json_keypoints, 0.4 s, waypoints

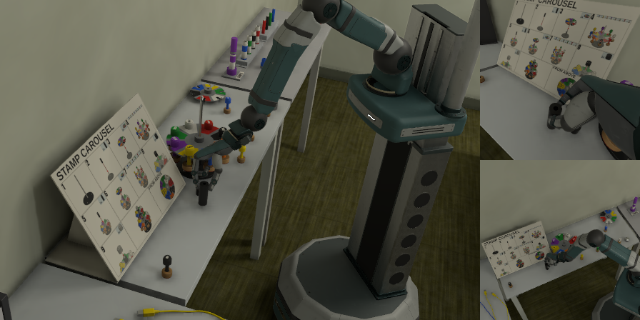R 663 116 73, 22 45 -87, 90 -44 0, 10, tips 15 28 124, 15 62 126, 7 44 71. Base. Camera 1073 1407 1071, -31 -77 -55, -95 31 9
{"arm": {"points": [636.9, 61.8, 177.0, 649.5, 122.2, 73.0, 676.7, 109.0, 73.0], "thumb": [14.9, 27.6, 124.5], "index": [15.3, 61.7, 125.5], "middle": [6.7, 44.0, 71.2]}, "base": [0.0, 0.0, 0.000]}

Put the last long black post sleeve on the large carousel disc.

{"arm": {"points": [623.6, 23.0, 253.8, 644.5, 80.0, 149.8, 661.9, 70.2, 149.9], "thumb": [15.4, 37.9, 122.0], "index": [16.7, 51.3, 122.5], "middle": [6.8, 44.1, 66.8]}, "base": [-0.1, 0.0, 0.000]}
